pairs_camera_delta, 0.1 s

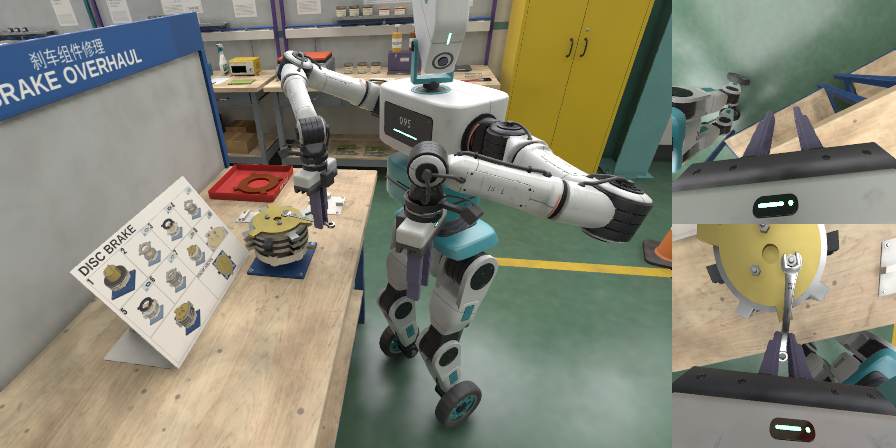R -41 -6 1049, 7 83 55, 53 -50 68, 13. L 161 122 755, 6 84 54, -52 48 -70, 36. Base. Camera 707, -6 -84 -54

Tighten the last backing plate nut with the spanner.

R: position x=+9 y=-3 z=-1 rotation rx=-1.2 ry=-3.6 rz=-1.6 grip=-13 | L: position x=+0 y=+1 z=+0 rotation rx=+0.1 ry=+0.0 rz=+0.0 | base forward=+0 left=+0 turn_left=+0.0
